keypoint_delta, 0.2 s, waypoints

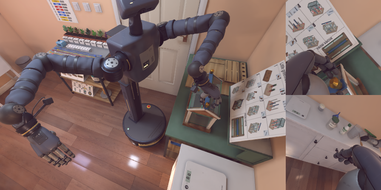R -377 554 172, 0 100 0, 77 0 -64, 96, tips 15 -12 123, 21 106 124, 4 106 125, -13 107 122, -28 104 102. L 299 628 405, 0 100 -7, -91 3 41, 32, tips 15 -23 124, 24 -70 126, 7 -71 125, -10 -40 66, -22 -39 59. Base. Camera 913, -6 79 61, 100 8 0

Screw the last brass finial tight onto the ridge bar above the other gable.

R500500500t500500500i500500500r500500500 L496500498509499480509499526t500501500r500500500l500500500 B500500500
